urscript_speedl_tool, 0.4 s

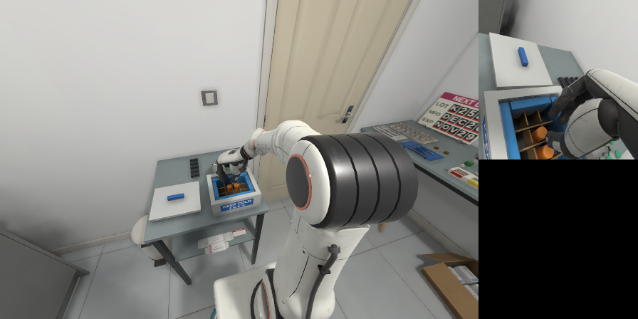R -53 587 532, -4 100 -1, -87 -3 50, 23, tips 21 44 177, 34 89 178, 9 89 178, -14 57 94, -30 56 83. Base. Camera 710, 0 65 76, 100 0 0

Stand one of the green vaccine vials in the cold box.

speedl(in_tool([-0.133, 0.164, -0.073, -0.01, -0.02, 0.00]), a=5)
rq_move(211)
set_thumb([0.000, 0.000, 0.000])
set_index([0.000, 0.000, 0.000])
set_middle([0.000, 0.000, 0.000])
set_ring([0.000, 0.000, 0.000])
set_little([0.000, 0.000, 0.000])
set_base([0.000, 0.000, 0.000])
